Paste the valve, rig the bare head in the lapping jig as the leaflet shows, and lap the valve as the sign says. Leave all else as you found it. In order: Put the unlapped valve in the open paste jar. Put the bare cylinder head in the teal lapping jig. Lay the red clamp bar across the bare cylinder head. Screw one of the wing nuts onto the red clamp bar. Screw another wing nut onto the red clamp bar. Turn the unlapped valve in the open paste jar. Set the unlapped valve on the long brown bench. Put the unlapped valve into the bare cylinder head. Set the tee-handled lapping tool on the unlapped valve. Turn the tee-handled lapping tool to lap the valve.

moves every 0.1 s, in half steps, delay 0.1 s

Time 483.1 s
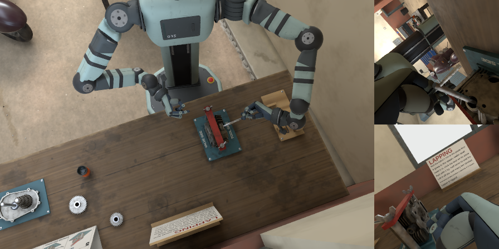C572 R492806362597517483483500401000t517537567i515540604m505537562r492534555e391784387 L547797351409529471528491404000t512449597i519463603m504473596r491463547e598738401

hold
L508498515457512484500
L506500523412526470500
L505504528392534463500e517422551
L509510527390534461500e522442565
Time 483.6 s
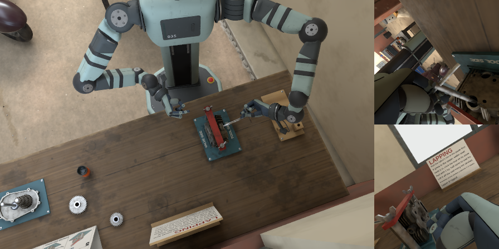C572 R492806362597517483483500401000t517537567i515540604m505537562r492534555e391784387 L546797353409529470514452413000t512448597i519463603m504474596r491463547e599731405

L514514521390536461500e528462571
L515518519390536461500
L518520514389534459500
L519522510390534461500
L520520505390532461500
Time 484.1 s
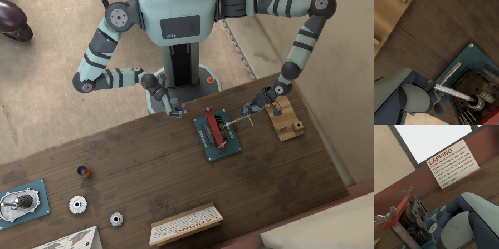C572 R492806362597516484483500401000t517537567i515540604m505537562r492534555e391784387 L546801356409529470471404495000t512448597i519463603m504474596r491463547e607724423

L520520499392532463500
L519516495399530465500
L521514493403528466500
L520510491406526468500
L521508486408524469500
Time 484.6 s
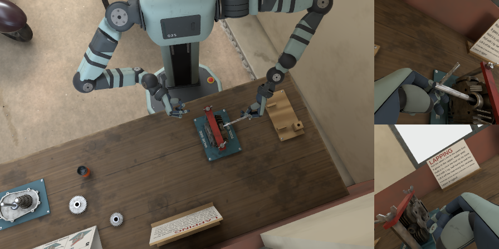C572 R492806362597517483483500401000t517537567i515540604m505537562r492534555e391784387 L548804355409529471460451577000t513448597i519463603m504474596r491463546e613741440

L521504486408524469500
L519496485399528467500
L516488490404528470500
L513488501467508492500
L509488510543482516500e516474556
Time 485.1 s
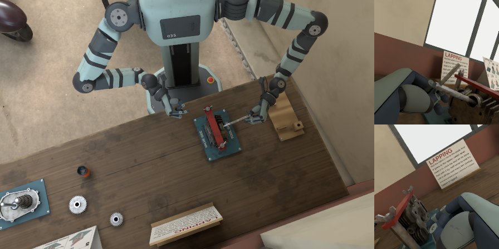C572 R492806362597517483483500401000t517537567i515540604m505537562r492534555e391784387 L550805351409530470478528594000t512449597i519463603m504474596r491463547e610749424

Re500498500 L504488517584468531500e523460595
L503490520591468533500
L503490514593470533500
L504490509597468534500
L504490507601466535500
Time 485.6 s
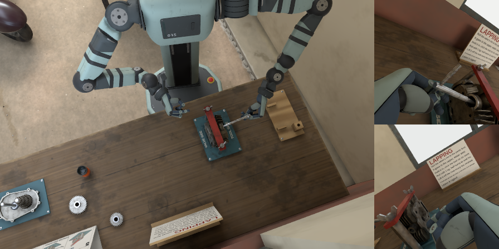C572 R492806363597517483483500401000t517537567i515540604m505537562r492534555e391784387 L549803354409530470459455580000t512449597i519463603m504474596r491463546e613743440

L506488507606464536500
L507486502610462535500
L508486500611462534500
L510486500614462536500
L510488498614460536500
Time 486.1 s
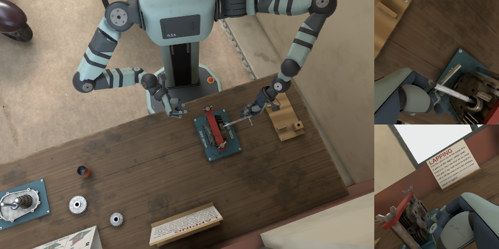C572 R492806362597517483483500401000t517537567i515540604m505537562r492534555e391784387 L547800355409529471471404495000t512449597i519463603m504474596r491463546e608725425

L511490495614462536500
L513492493612462536500
L515496492614462536500
L515496492614462536500
L512496497594468528500
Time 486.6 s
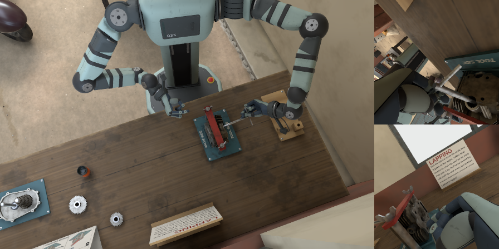C572 R492806362597517483483500401000t517537567i515540604m505537562r492534555e391784387 L547797352409529471517462409000t512449597i519463603m504474596r491463547e598731403

L509496510517492504500
L505498521439518480500
L505504528397530466500
L509510527390534461500
L512514522390534461500e526464574
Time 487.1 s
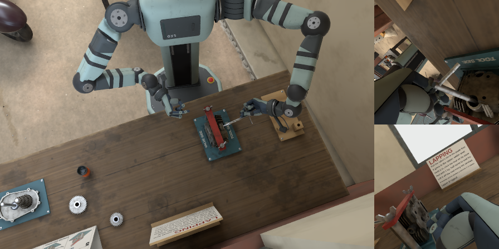C572 R492806362597517484483500401000t517537567i515540604m505537562r492534555e391784388 L546797354409529470504434425000t512448597i519463603m504474596r491463547e600726408

L515518517390536461500e534492580
L518522514390534461500
L519522510390534461500
L519520503390532461500
L520520499392532463500
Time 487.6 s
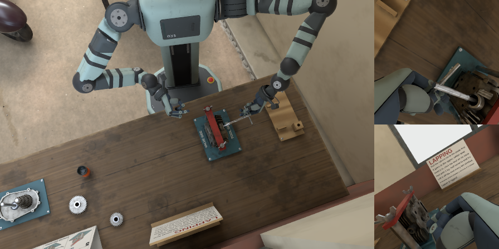C572 R492806362597517483483500401000t517537567i515540604m505537562r492534555e391784387 L547802356409529470463411527000t512448597i519463603m504474596r491463547e610729431

L521516495396530464500
L521514493401528465500
L522510488403526466500
L523506486404526468500
L521502485401528467500
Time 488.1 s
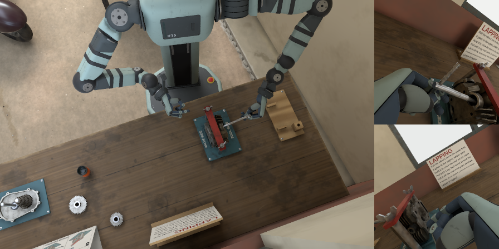C572 R492806363597517483483500401000t517537567i515540604m505537562r492534555e391784387 L549805354409529470462470587000t513448597i519463603m504474596r491463546e613742439

L519494485395530466500
L516488490404526470500
L514490499442514483500
L511492503478504495500
L512494505
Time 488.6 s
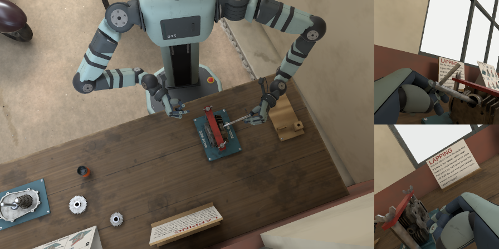C572 R492806362597517483483500401000t517537567i515540604m505537562r492534555e391784387 L550804350410530469482539590000t513448597i519463603m504474596r491463546e609752421

hold
L512496505512494507500
L511494510548484519500
L508492517579474528500
Re501498498 L505490519593468533500e523456600
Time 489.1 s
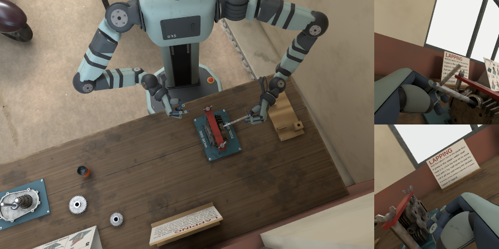C572 R492806362597517483483500401000t517537567i515540604m505537562r492534555e391784387 L550804352410530470471510595000t512449597i519463603m504474596r491463547e611746428

Re503498497 L504492517593468533500e514478591
L503492514595468534500e506482558
L504490509597468534500e498462509
L506488507601466533500e488426458
L507488504605464534500e477412433
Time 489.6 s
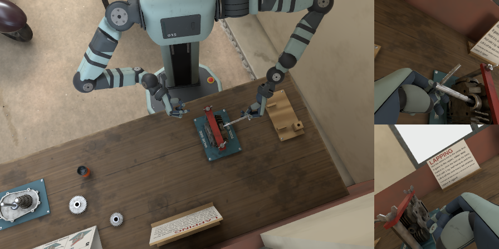C572 R492806363597517484483500401000t517537567i515540604m505537562r492534555e392784387 L548803355409529470458435564000t512449597i519463603m504474596r491463546e613740439

L507486502607462533500e466416422
L508488500610462535500
L510488498612462536500
L511488495612462536500
L513490495614462536500
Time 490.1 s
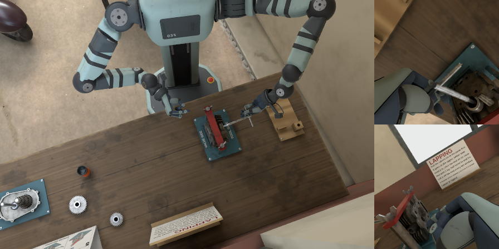C572 R492806363597517483483500401000t517537567i515540604m505537562r492534555e391784387 L547800355409529470480407470000t512449597i519463603m504474596r491463547e605722420

L513494495614462536500
L513496493614462536500
L513496493614462536500
L512496499580472525500
L509496512500498500500
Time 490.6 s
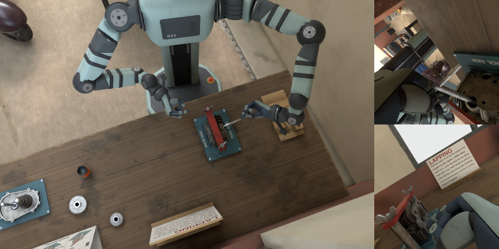C572 R492806362597517483483500401000t517537567i515540604m505537562r492534555e391784387 L547797352409529471523478405000t512449597i519464603m504474596r491463547e598735402

L506498523428520475500
L505504530394532464500t506479483
L509512527390534461500
L514516521390534461500e528468573
L516520517390534461500e537494582
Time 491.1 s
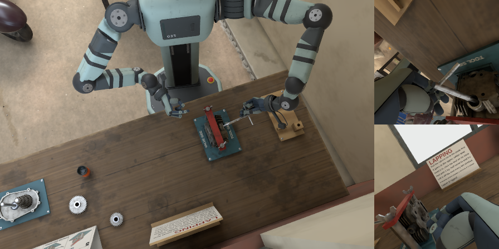C572 R492806362597516484483500401000t517537567i515540604m505537562r492534555e391784387 L546798355409529470493418443000t512448597i519463603m504474596r491463547e601723412

L517522512390534461500e539520581
L518522508390534461500e539546581
L519520503390534461500e537572584
L520520499394532462500e533588584
L521516495399528465500e522590571
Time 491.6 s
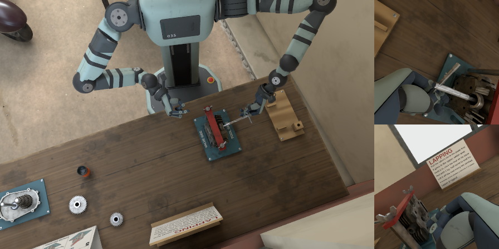C572 R492806362597517484483500401000t517537567i515540604m505537562r492534555e391784387 L548803356409529471460423549000t512448597i519463603m504474596r491463547e612734435

L520514491401528467500e512570538
L522510488403526466500e502540493
L523506486404526468500
L521500485399528467500
L519494487392530465500
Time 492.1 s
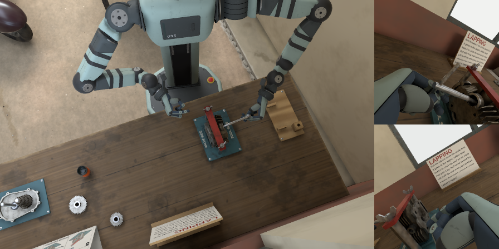C572 R492806362597517483483500401000t517537567i515540604m505537562r492534555e391785387 L549805353409530471467490594000t512448597i519463603m504474596r491463546e613743435

L515488494
L510488506510494506500
L506488515566474525500
L505490519586468532500
L504492517588470532500e510478582
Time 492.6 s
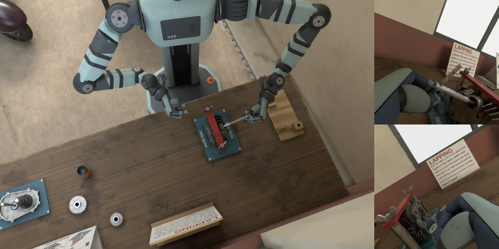C572 R492806362597517484483500401000t517537567i515540604m505537562r492534555e391785387 L549804352410530469467498594000t512449597i519463603m504474596r491463546e612745430

L505492511595470534500e505476552
L504490509601468535500
L506488507605464534500
L507488504605462534500
L507488502607462533500
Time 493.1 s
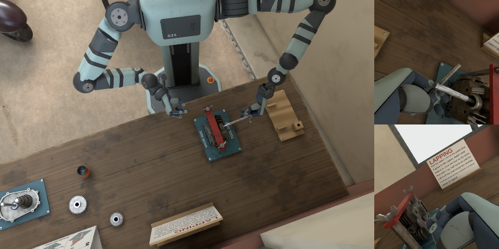C572 R492806362597517483483500401000t517537567i515540604m505537562r492534555e391784387 L548802355409529471460420545000t512449597i519463603m504474596r491463546e612734435

L508486500610462535500
L510486498612462536500
L511488495614462536500
L513492495614462536500
L513494493614462536500
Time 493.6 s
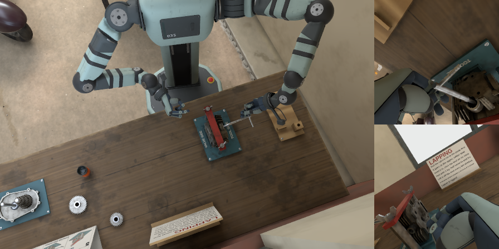C572 R492806362597517483483500401000t517537567i515540604m505537562r492534555e391784387 L547799354409529471490415448000t512449597i519463603m504474596r491463547e602720415

L515496492614462536500
L513494493614462536500
L511496501567476521500
L508498515482502494500
L504500526417524471500
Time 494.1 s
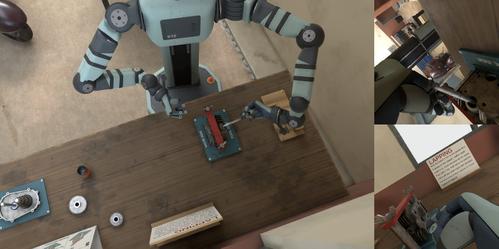C572 R492806362597517483483500401000t517537567i515540604m505537562r492534555e391784387 L547797352409529471523477405000t512448597i519464603m504474596r491463547e598735402

L507506529392532463500
L510512524390534461500e520444565
L514518521390536461500e528472573
L516520517390536461500
L519522512390534461500
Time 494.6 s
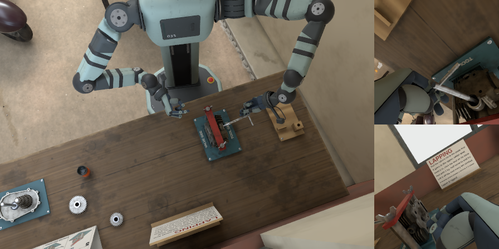C572 R492806362597517484483500401000t517537567i515540604m505537562r492534555e391784387 L546799356409528470483408465000t512448597i519464603m504474596r491463547e603721416

L520522507390532461500t506479484
L519520503391532461500
L520518497394530462500
L521516493399530465500
L522514490401528467500
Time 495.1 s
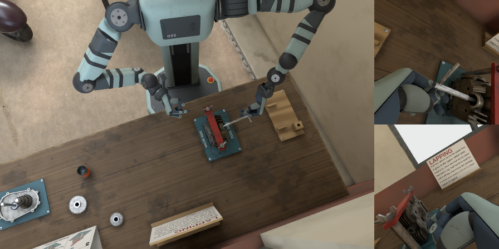C572 R492806362597517483483500401000t517537567i515540604m505537562r492534555e391784387 L548804355409529471459438567000t512448597i519463603m504474596r491463546e613738438

L522510488406526468500
L521506486407524467500
L521500486402526469500
L519492487395530466500
L512490491415524474500
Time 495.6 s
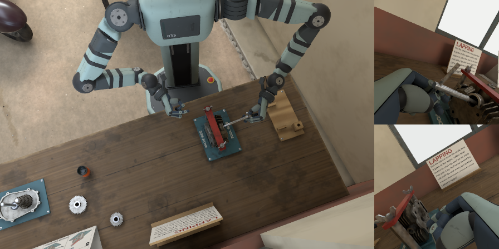C572 R492806362597517483483500401000t517537567i515540604m505537562r492534555e391784387 L550805352409530470472512595000t512448597i519463603m504474596r491463547e612745429

L503494497456512488500
L496498501485502498500
L490500500
L489500499
hold
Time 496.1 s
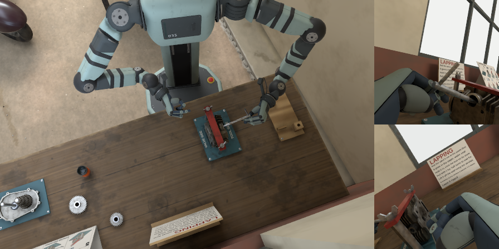C572 R493806363597517484483500401000t517537567i515540604m505537562r492534555e392784387 L549805350410530468482541589000t512448597i519463603m504474596r491463546e608753419

hold
hold
hold
L503496505
L510494506
L512492507
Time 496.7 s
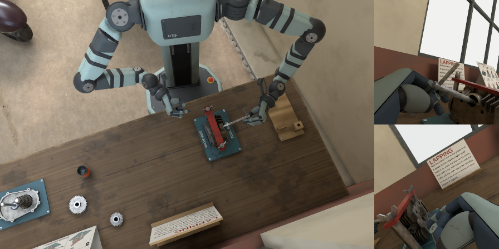C572 R493806362597517483483500401000t517537567i515540604m505537562r492534555e391784387 L550805350410530468482541589000t512448597i519463603m504474596r491463546e608753419

L512492507505500505500
L511492510537488516500
L508490515572476525500
Re501498498 L505490519590470531500e526448599
Re503498497 L504492517590470531500e517468595
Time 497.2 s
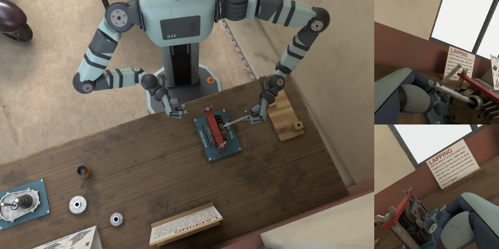C572 R492806362597517483483500401000t517537567i515540604m505537562r492534555e391784387 L549804352410530469467498594000t512449597i519463603m504474596r491463547e612744431

L503492514591470533500
L502490510594468532500
L504490507599466533500
L505488505603466534500
L507488504607464533500
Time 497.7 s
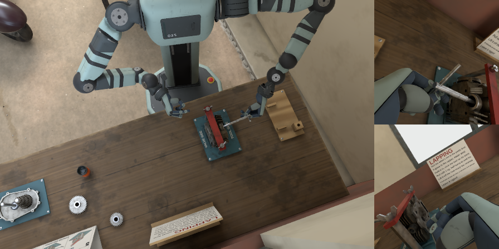C572 R492806363597517483483500401000t517537567i515540604m505537562r492534555e392784387 L548803355409529470459427555000t512449597i519463603m504474596r491463546e612736437

L509486502609462533500
L510488500611462534500
L512488497612462536500
L511488495612462536500
L513492495614462536500
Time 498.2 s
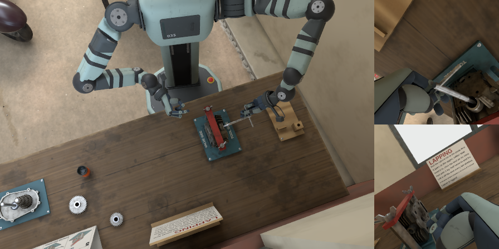C572 R492806362597517483483500401000t517537567i515540604m505537562r492534555e392784387 L547799355409529471485410459000t512449597i519463603m504474596r491463547e603720417

L515494492614462536500
L515496492614462536500
L513496495605464532500
L510496508535486510500
L505498521451514483500
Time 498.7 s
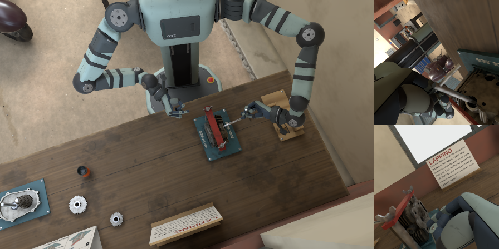C572 R492806362597517483483500401000t517537567i515540604m505537562r492534555e392784387 L547797352409529471524481405000t512449597i519464603m504474596r491463547e598734402

L505502528402530469500
L509508527390534463500
L512514524390534461500e523456568
L515518519390534461500e531482577
L518520514390534461500e536508578
